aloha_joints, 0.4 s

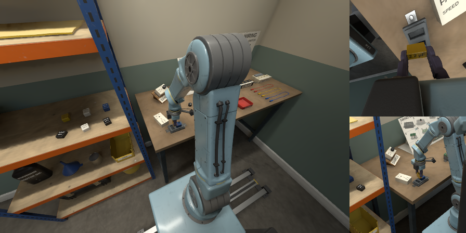R joints 6 13 1 127 -11 46 -97, 423 -35 83, 0 1 -100, 98 -19 -1, 35. Torso joints 465. Camera 14 151 595, 64 -29 -71, -42 -91 0
[0.111, 0.235, 0.010, 2.225, -0.199, 0.797, -1.691, 0.48, 0.465]

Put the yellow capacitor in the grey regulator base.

[0.082, 0.285, -0.004, 2.227, -0.180, 0.740, -1.850, 0.33, 0.465]
